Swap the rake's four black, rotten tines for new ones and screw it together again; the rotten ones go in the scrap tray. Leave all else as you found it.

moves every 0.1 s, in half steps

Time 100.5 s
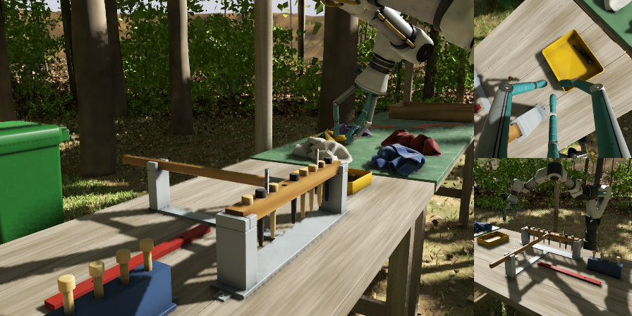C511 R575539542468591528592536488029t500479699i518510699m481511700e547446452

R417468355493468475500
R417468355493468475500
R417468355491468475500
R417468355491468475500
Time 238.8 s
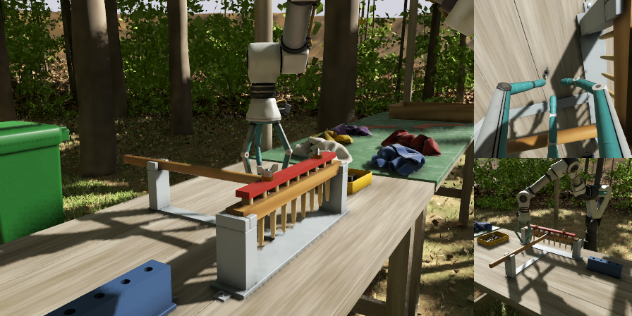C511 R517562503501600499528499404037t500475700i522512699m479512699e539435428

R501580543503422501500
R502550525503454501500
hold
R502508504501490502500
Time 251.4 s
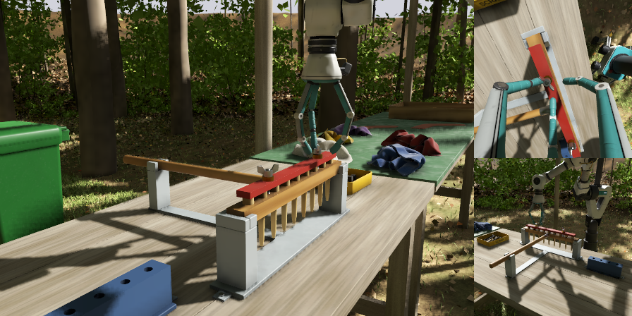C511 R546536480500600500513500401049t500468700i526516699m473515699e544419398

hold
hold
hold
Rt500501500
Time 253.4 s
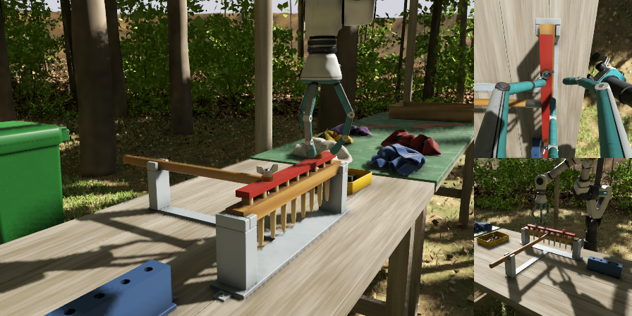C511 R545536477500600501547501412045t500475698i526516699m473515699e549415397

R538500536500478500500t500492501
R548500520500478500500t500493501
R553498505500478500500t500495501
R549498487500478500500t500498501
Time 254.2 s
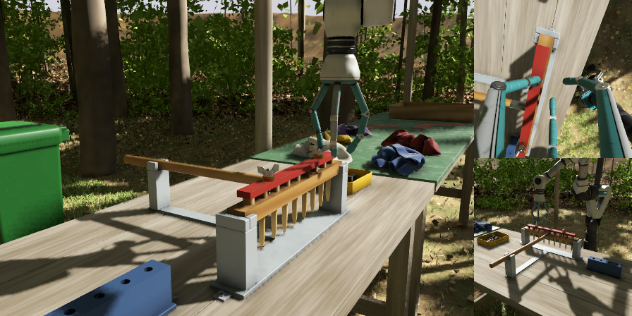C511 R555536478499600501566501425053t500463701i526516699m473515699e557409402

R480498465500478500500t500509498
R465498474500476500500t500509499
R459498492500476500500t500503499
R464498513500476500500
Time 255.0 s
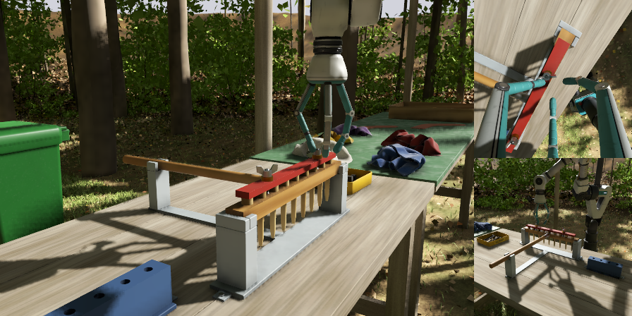C511 R548536478500600500581500441046t500473699i526516699m473515699e557409403

R492470521t500493501
R490480528
R492502532
R495516528
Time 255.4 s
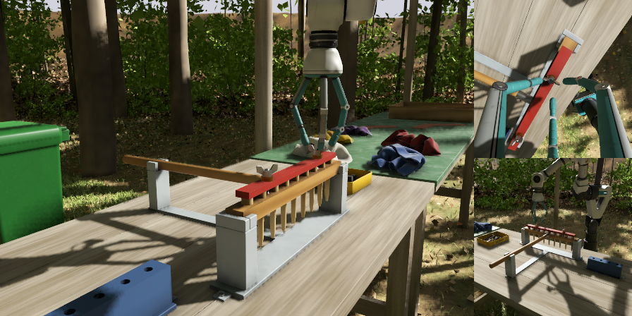C511 R546533482499600500581501442050t500467700i526516699m473515699e556410405

Rt500501500
Rt500503500
hold
hold
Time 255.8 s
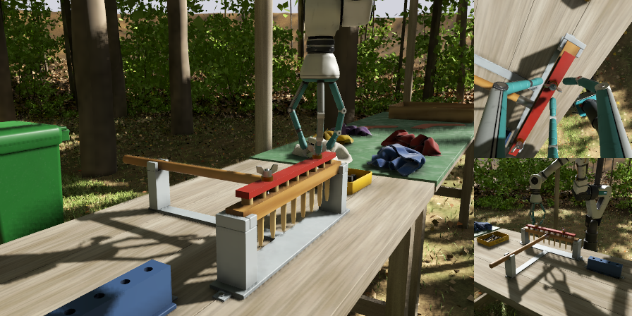C511 R546535485500600500581500441049t500469700i526516699m473515699e556411408

hold
R502498499502502499500t500501500
R497498503502514499500t500507500i495497500m505497500
R491498508502526499500t500512500i490494500m510495500
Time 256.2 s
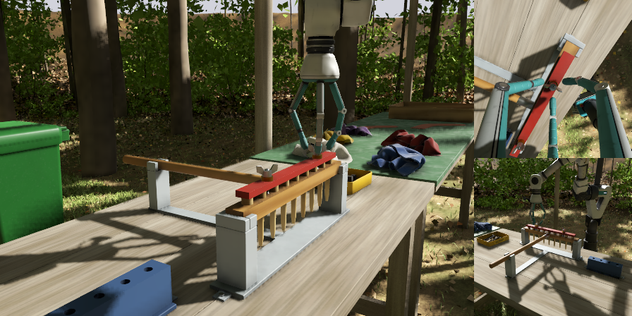C511 R545535485500600501579500439042t500474700i524514699m476514699e555411407

R491498508500536500500t500506498i493496498m507496498
R496498506500542500500t500520493i476486491m524486491
R503498503500556500500t500502500i498499500m502499500
R508496503500574500500t500506499i492495499m508496499e461534495
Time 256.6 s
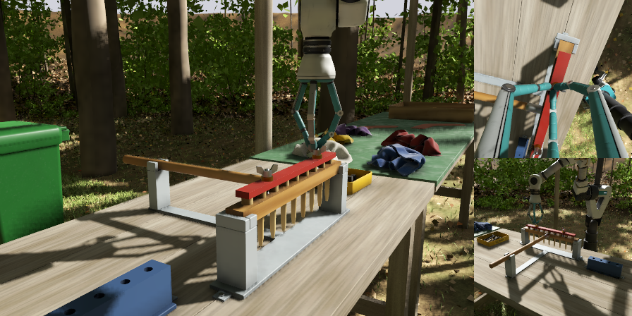C511 R544535486500600501565500424006t500489696i507504694m492504695e551414406

R510496502500604500500t500492504i510505505m490506505
R512498501500628500500i507504503m494503503
R513498501500646500500i507504503
R514498498500656500500i503502501e431574482
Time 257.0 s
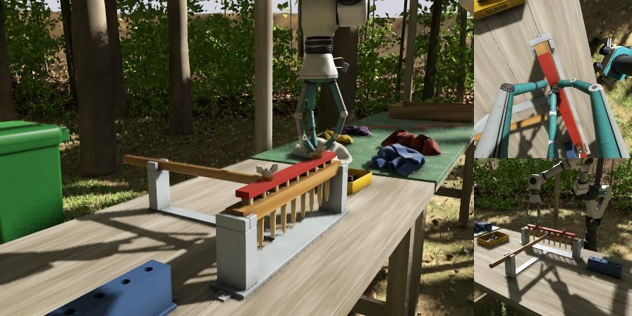C511 R546535487501600500499500400025t500481700i517508700m483510700e542422402

R514498496500658500500e436576484
R512498493500660500500m501500500e442574486
R511498491500660500500i499503500e446576486
R509496490500662500500m501499499e451572489
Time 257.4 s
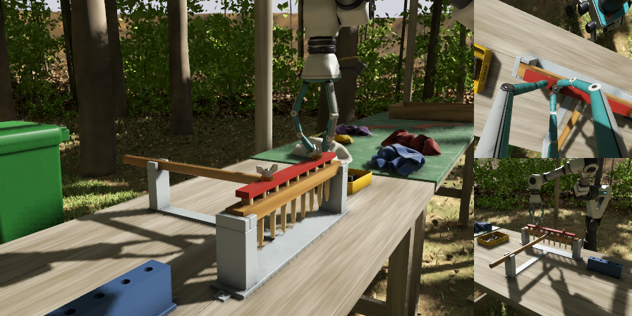C511 R547535486501600500424500435025t500481700i517508699m483510700e533433399

R508498488500662500500
R505496487500660500500i499504500
R503498488500652500500m501498499
R501496488500642500500
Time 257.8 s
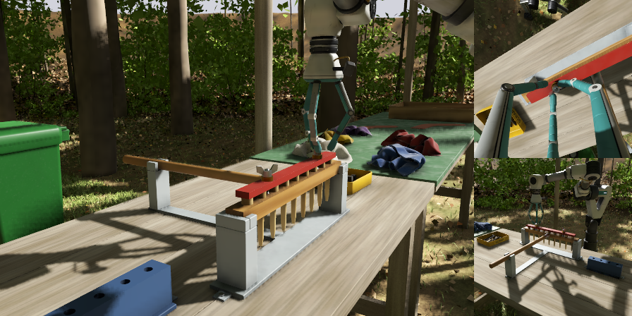C511 R548535484501600499401501513025t500481700i516509699m483510699e526444396

R500498491500626500500e477550497
R499496492500612500500m502498500
R499498494500596500500i499505501m502496500
R499498494500584500500i498506501
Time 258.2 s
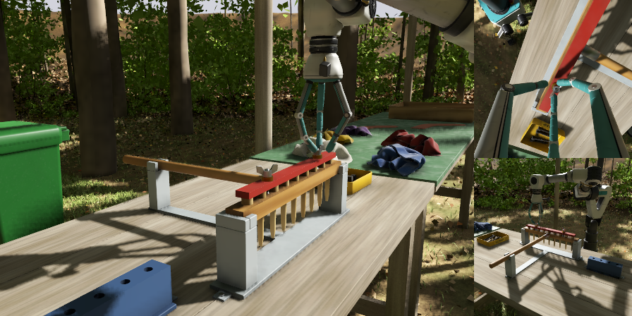C511 R547535483500600499425501566027t500481700i518506699m483513700e523451394

R500498496500572500500i498508501m503494499
R498498496500560500500m503493499
R501498497500542500500i497509500m503491499
R502498499500518500500i497510500m503490498
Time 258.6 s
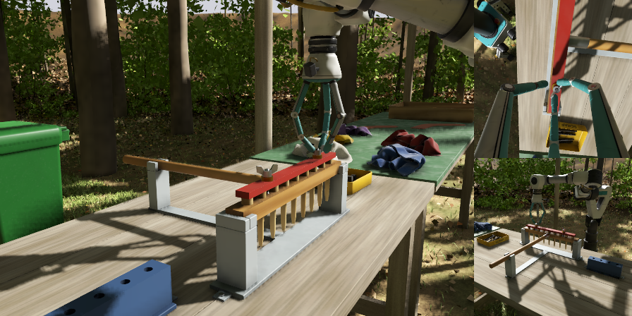C511 R547535482500600499448501586027t500481700i518506700m483514700e521456394

R505498502501480502500i496511500m503489498
R508496503501446502500m503488498
R508492503500428500500i496512500m503488498e512468512
R508482503500430500500i496511500
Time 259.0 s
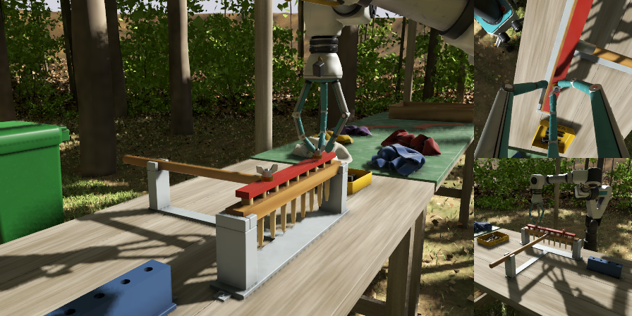C511 R547535483500600499428501570026t500481700i517510700m483510700e522454394

R505462502500450500500i496509500m504490498
R504442500
R504438498m505494497
R504446498i499499500m501502500
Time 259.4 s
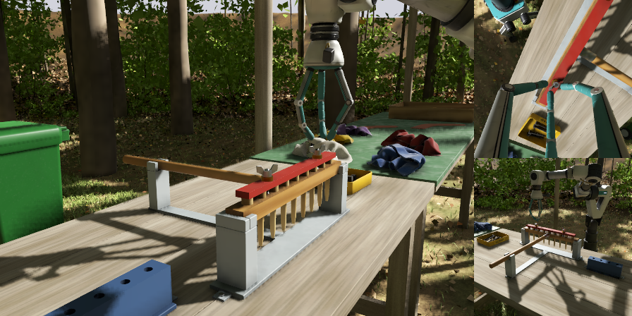C511 R548528483500600500418500557024t500481700i513518700m487501698e524448394

R504464498i502493500m498507501
Ri503492500m497507502
Rm497505501
hold
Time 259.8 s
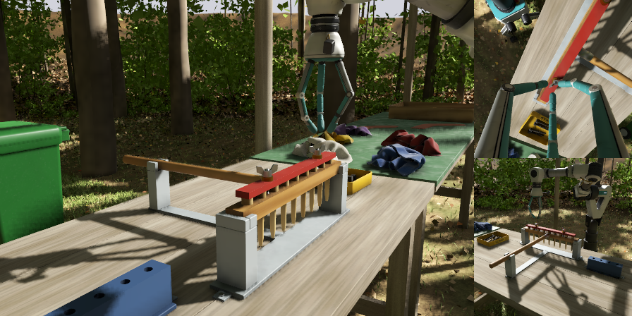C511 R548525483500600499418500557025t500481700i517510700m484509699e525446393

hold
R500472496t500498500i502501500m498502500
R496448491500496500500t500492500i507503500m493504500
R483424477500478500500t500487500i511506500m489507500
R468416457500458500500t500484500i514508500m486508500e524458455
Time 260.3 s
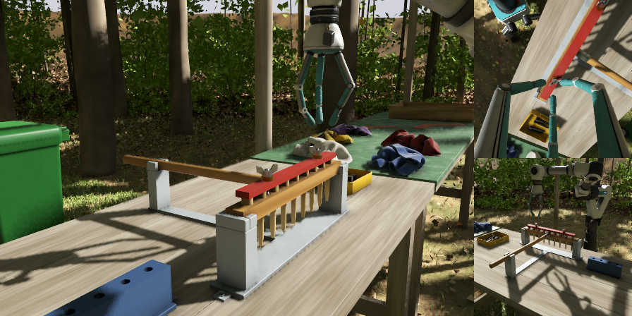C511 R547519482500600499416500555040t500473700i523513700m477513699e526444392

R447422434500438500500t500483500i515509500m485509500e529458426
R432434414500428500500t500486500i513508500m487507500e531464412
R435450415500432500500e528476418
R445464430500446500500e522484436
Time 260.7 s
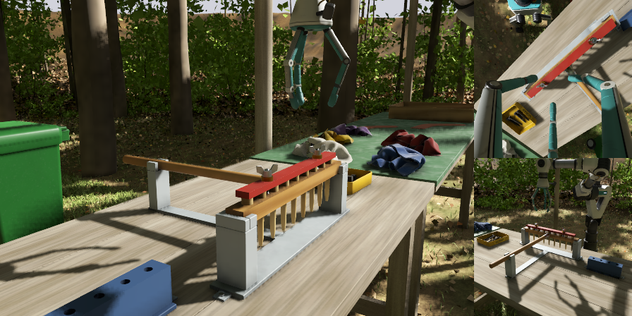C511 R537508471500600500403500523078t500455700i539523700m461522700e531438378

R466478456500464500500
R483488477
R493494490
hold
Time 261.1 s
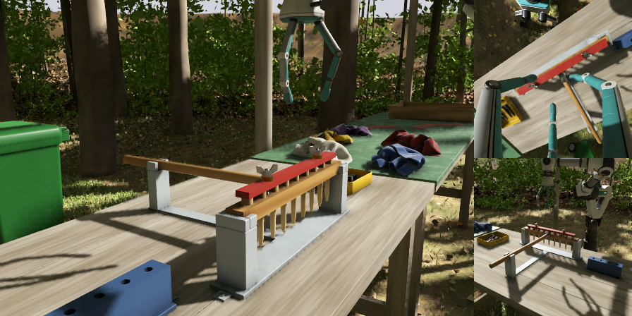C511 R533506466501600500400501508080t500454700i540523700m460523700e533437373

hold
hold
hold
hold
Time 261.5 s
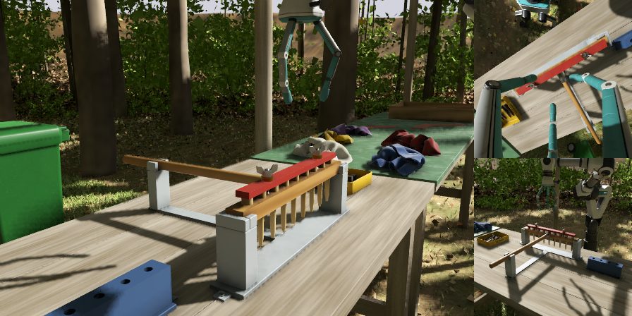C511 R532506466501600500400501508080t500454700i540523700m460523700e533437373

hold
hold
hold
hold
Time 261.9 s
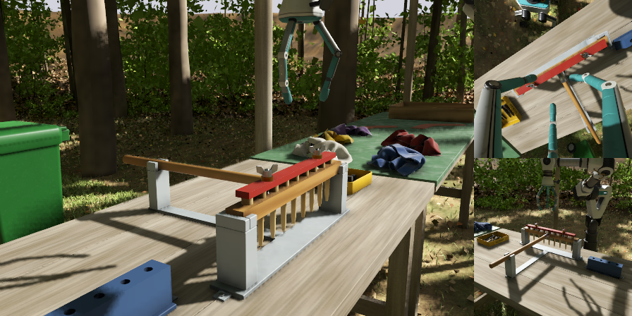C511 R532506466501600500400501508080t500454700i540523700m460523700e533437373

done
